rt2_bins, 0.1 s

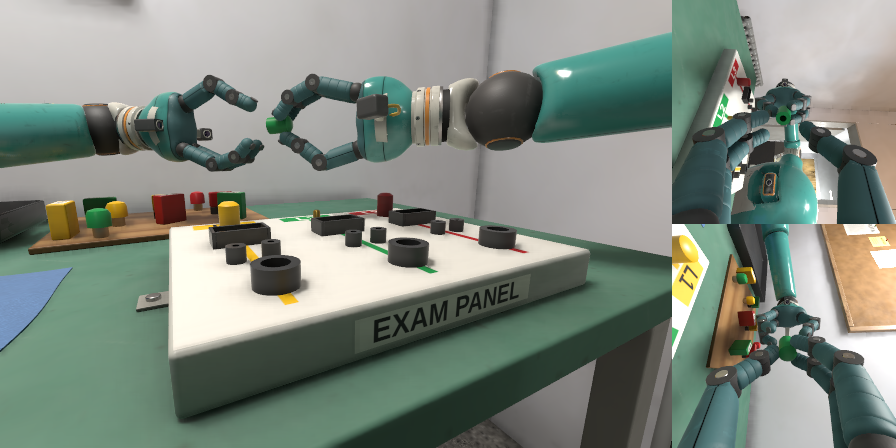R 553 175 139, 7 100 -3, 0 3 100, 10, tips 0 -12 145, 12 15 147, -12 15 147. L 555 237 143, -1 -100 0, 0 0 100, 32, tips 0 26 146, 12 -24 147, -12 -24 147. Base. Head 14 12. Camera 178 23 101, 95 24 -20, 25 -97 0

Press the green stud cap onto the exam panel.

0 127 125 129 125 127 130 255 128 128 128 128 128 128 128 128 128 128 136 129 128 128 128 188 128 128 128 128 128 128 128 128 128 128 128 128 128 128
